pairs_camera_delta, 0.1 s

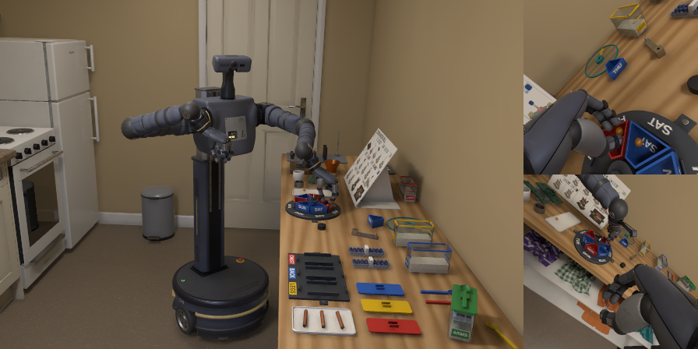R -157 -59 1914, 3 95 32, 100 -3 1, 15, tips 15 32 124, 23 62 126, 7 62 125, -10 40 66, -22 39 59. L 267 103 2010, 1 96 28, -95 -8 29, 12, tips 15 -32 125, 24 -60 126, 6 -59 126, -10 -42 58, -22 -41 52. Base. Camera 744, 3 -96 -29

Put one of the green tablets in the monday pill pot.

R: position x=+0 y=+0 z=+0 grip=+1 index index_x=+0 index_y=+0 index_z=+0 middle middle_x=+0 middle_y=+0 middle_z=+0 ring ring_x=+0 ring_y=+0 ring_z=+0 little little_x=+0 little_y=+0 little_z=+0 | L: position x=+0 y=+0 z=+0 grip=+9 thumb thumb_x=+0 thumb_y=+4 thumb_z=+0 index index_x=+0 index_y=-5 index_z=+0 middle middle_x=+0 middle_y=-5 middle_z=+0 ring ring_x=+0 ring_y=+2 ring_z=+3 little little_x=+0 little_y=+1 little_z=+4 | base forward=+0 left=+0 turn_left=+0.0
